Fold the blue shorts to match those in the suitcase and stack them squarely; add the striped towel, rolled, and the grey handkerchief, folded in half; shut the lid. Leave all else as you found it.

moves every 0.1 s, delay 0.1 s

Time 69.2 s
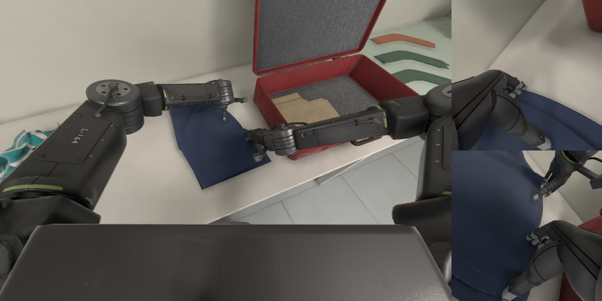C560 R529632329503600502455500590081t513492604i518587605m503588605r489588602l477586586e603550296 L498632376500600499520499402081t513509604i518413605m503412605r490413602l477416588e442563311 E500560

R519496504499500501500 L518496506
R519492504499500502500 L517492506
R517488503499500502500 L516488505
R512486502 L511485503
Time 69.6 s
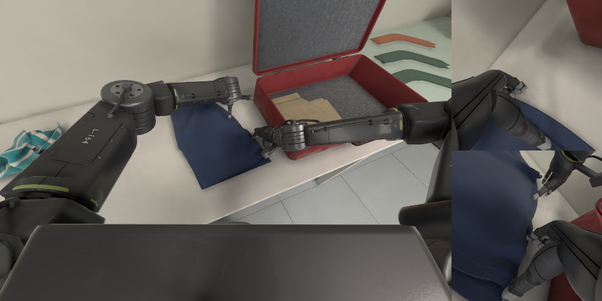C560 R536631330502600500455501590081t513492604i518587605m503588605r489588602l477586586e608550291 L503631379500600499520499402081t513509604i518413605m503412605r490413602l477416588e449564311 E500560

R506485501500501501500 L506484501
R501484500500502501500 L501483500
R499483501 L499483499
R498483501500502500500 L497482498e496488502
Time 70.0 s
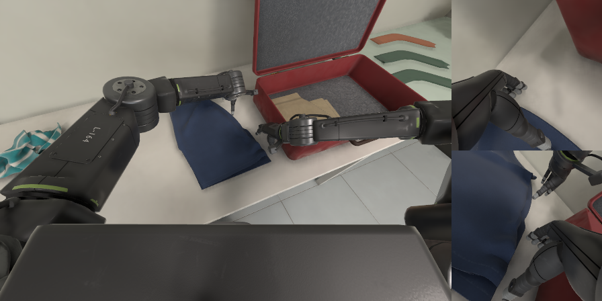C560 R538626331500600500456500590081t513492604i518587605m503588605r489588602l477586586e611548288 L506626379500600500520500402081t513509604i518413605m503412605r490413602l477416588e451562312 E500560

R498483502500502500500 L497482497
R498482502500503500500 L495482496
R498481502 L493481495
R497480503500502500500 L491481494
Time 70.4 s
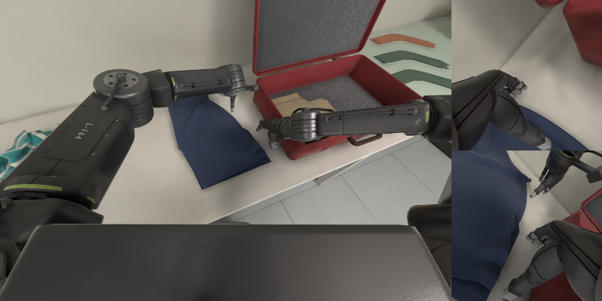C560 R538621332500600500459500591081t513492604i518587605m503588605r489588602l477586586e612545287 L505621379500600500520500402081t513509604i518413605m503412605r490413602l477416588e449558312 E500560

R496480504500502500500 L490480493
R495479505500502500500 L487480492
R494478505500502500500e494485504 L484479491
R494479505500502499500 L482479490e478486499
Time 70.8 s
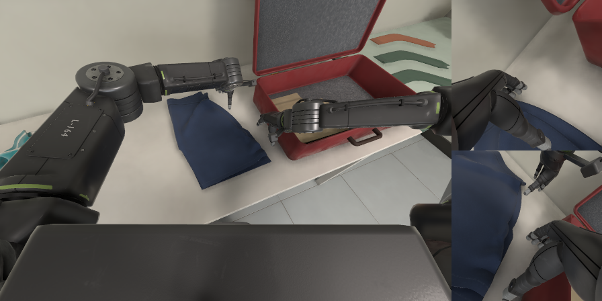C560 R537615333500600500461500592081t513492604i518587605m503588605r489588602l477586586e612542287 L501614377500600500520500402081t513509604i518413605m503412605r490413602l477416588e444555312 E500560

R494481505500502499500 L482481490e481481499
R495484504 L483485491500500501500e484481499
R496487503500501500500 L486488493e489483498
R498492501500501500500 L491493495e494490499
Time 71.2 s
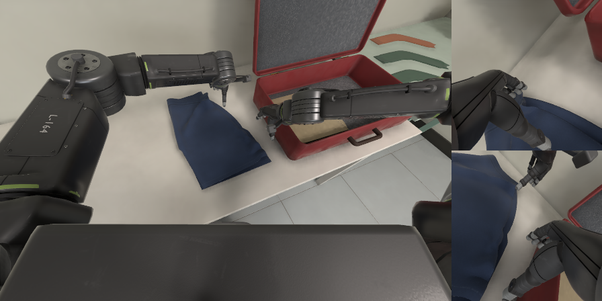C560 R535609335501600500463500593081t513492604i518587605m503588605r489588602l477586586e610537288 L496609374500600500520500402081t513509604i518413605m503412605r490413602l477416588e437549312 E500560

hold
hold
hold
hold
hold
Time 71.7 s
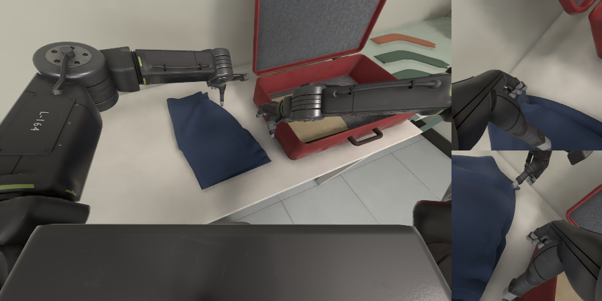C560 R535607336501600500463500593081t513492604i518587605m503588605r489588602l477586586e610536288 L495607373500600500520500402081t513509604i518413605m503412605r490413602l477416588e435546312 E500560

hold
R498500499
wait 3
B500499501
B499494509
